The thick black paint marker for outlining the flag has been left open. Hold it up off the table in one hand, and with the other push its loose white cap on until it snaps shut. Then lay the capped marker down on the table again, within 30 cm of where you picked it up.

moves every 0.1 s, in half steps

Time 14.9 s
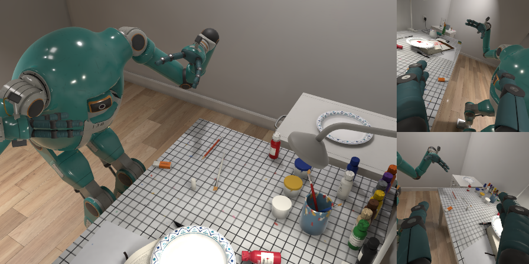C539 R416633423585523547552468421126t500425646i512574647m488574647e326680406 L479649513450515415415470544126t500575645i512426647m488426647e483703594

Rt500501500i500499500m500499500 Lt500499500i500501500m500501500
R513504495501504502500t500509500i500491500m500491500 L500506494501498498500t500491500i500509500m500509500
R534508487499508504500t500512500i500488500m500488500 L504514483507496494500t500488500i500512500m500512500
R557514479500514506500t500511499i500489499m500489499 L506522469511492493500t500489500i500511500m500511500
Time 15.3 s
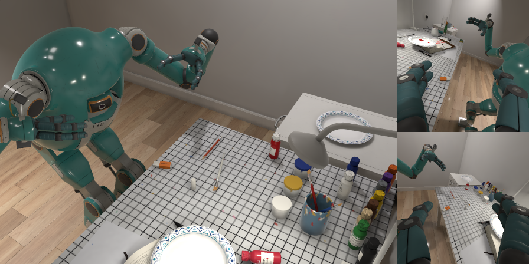C539 R421634421586525543550469419111t500435646i512563647m488563647e326679405 L479651510452519414414471542112t500565646i512436647m488436647e483703594

R577520470500520508500t500508499i500490499m500490499 L510530458514488490500t500492500i500511500m500511500
R587526467500526508500t500506500i500489500m500489500 L510536452515486488500t500494500i500511500m500511500
R590528466499528511500t500506500i500488500m500488500 L510538450515484486500t500494500i500511500m500511500
R591532468499530513500t500506500i500488500m500488500 L509540448515484486500t500494500i500511500m500511500
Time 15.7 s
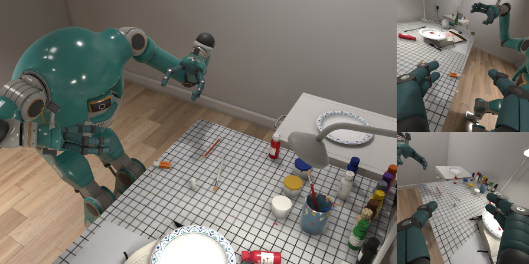C539 R439640413591532528537472411089t500444646i512550647m488550647e328669400 L482659500464532413408475529090t500557646i512449647m488449647e486700593

R589534469499532513500t500507500i500488500m500488500e511412470 L511540448515486488500t500493500i500511500m500511500
R584536472499534513500t500508500i500488500m500488500 L511542446513486488500t500492500i500511500m500511500
R574538476499534513500t500509500i500488500m500488500 L511542446512484489500t500492500i500511500m500511500
R564538483499534513500t500509500i500488500m500488500 L509540446509484487500t500491500i500512500m500512500
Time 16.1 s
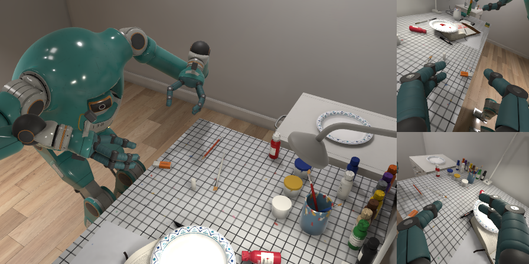C539 R457648407591541506518474405066t500453646i512536647m488536647e332649394 L484669488476543413403481517068t500548646i512462647m488462647e490698589

R553540490499534513500t500509500i500488500m500488500 L509540448509486487500t500491500i500512500m500512500
R544540495499534513500t500509500i500488500m500488500 L509542448508488490500t500491500i500512500m500512500
R536542497499534513500t500511500i500489500m500489500 L511542448506488490500t500489500i500506500m500506500
R530544496499534513500t500512500i500495500m500495500 L509540448504488491500t500488500i500505500m500505500
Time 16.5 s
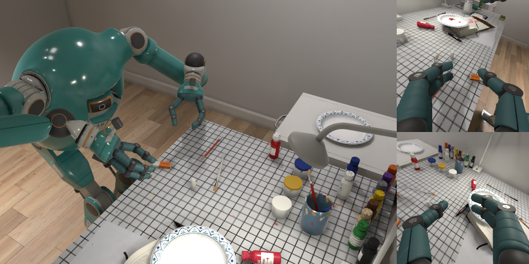C539 R466657406585550484497474403040t500465646i512522647m488522647e343622394 L487678477488549414401488507044t500536646i512474647m488474647e491699582

R529548501499534513500t500512500i500496500m500496500e596356543 L509540448501488489500t500488500
R528554505500534515500t500512500e612396541 L509544446499488490500t500491498i500509498m500509498
R527560508502532514500t500504499i500495499m500495499e616436534 L509544446498488492500t500496500i500501500m500501500
R522566507501532512500t500515494i500486495m500486495e614470524 L509544446496490493500t500498500e469532467
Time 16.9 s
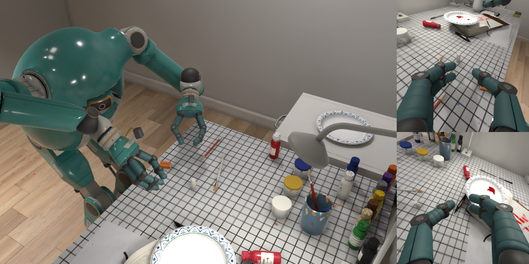C539 R471670406573558465477473407024t500477645i512518646m488518646e365599402 L489687465498549413400495499030t500526645i512479646m488479646e488703575

R517574510499534513500t500504499i500497499m500497499e614500516 L509544448492490492500e464534472
R513576509499530513500t500514495i500492497m500492497e601522509 L508542452490492492500i500498500m500498500e464532480
R512572505501524510500t500496503i500507503m500507503e581538500 L506536459488494495500
R511570503500518506500e563560488 L504532462486496495500
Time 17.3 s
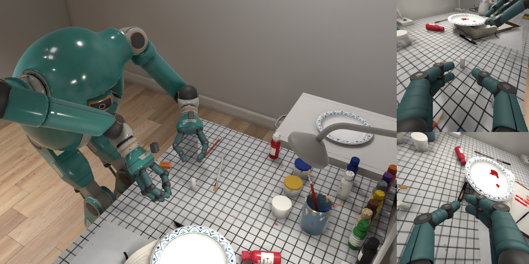C539 R474686407559564450460470413012t500485643i512514645m488514645e387602404 L491696455505542409400499494032t500525646i512476647m488476647e481710570

R511566501500514506500e545582476 L504530466484496496500
R512562499501512504500e527596468 L505524470485498498500
R511558495501508504500e513600470 L504522476487498497500
R509550496501504502500e501600473 L503518481489500499500
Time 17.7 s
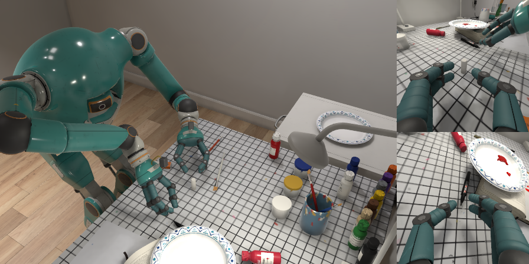C539 R476698406552566446455468417022t500480645i512518647m488518647e394621399 L492701449508532406400500492032t500525646i512476647m488476647e475714569

R507534494501504502500e491586480 L501512487492500500500e492502500
R503516495e491548488 Le492502502
R500506500 L500504500
hold
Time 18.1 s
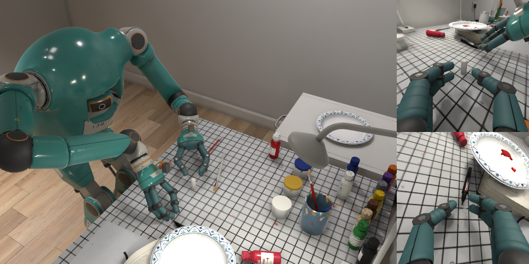C539 R476702406551566445453468418022t500480645i512519647m488519647e393633396 L492702448508530405400500492032t500525646i512476647m488476647e473715569

hold
hold
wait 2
R506504492499492496500 L498504494494506500500
R511510485497486495500e489496497 L501510487487512499500
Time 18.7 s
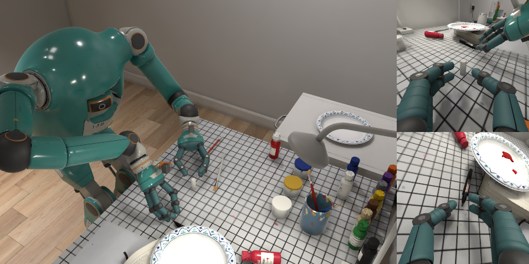C539 R477702405553565446455468417022t500480645i512519647m488519647e392633396 L492702447506528404400500494032t500525646i512476647m488476647e474715569

R513518480495484495500e494490500 L503514479485514500500
R519518478497486495500e498490501 L501514473485512500500e524486498
R518520481499490496500e504494501 L502512475489508499500e518494491
R513516486500494500500e507496502 L501510479494504500500
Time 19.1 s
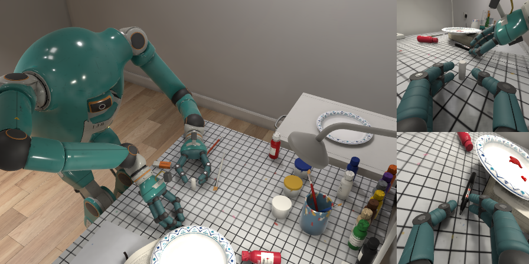C539 R481706401560562450462467413022t500480645i512519647m488519647e392631396 L492705442498519402400500502032t500525646i512476647m488476647e478712570

R510508491 L500500484
R507508494 L499504488500502500500
R501502502500500500500 L502500499500500500500
L502500499
